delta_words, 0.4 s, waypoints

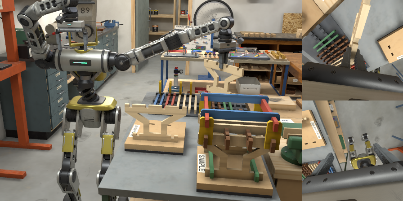R -355 256 1487, 0 100 0, -99 0 10, 110. L 358 357 1587, 0 100 0, -83 0 -55, 12. Base. Camera 661, 0 32 95, 100 -1 0

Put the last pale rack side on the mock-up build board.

R left 1 L left 136 down 30 near 61 tipaway 3 ccw 21 tipright 2 close 12 B500500500
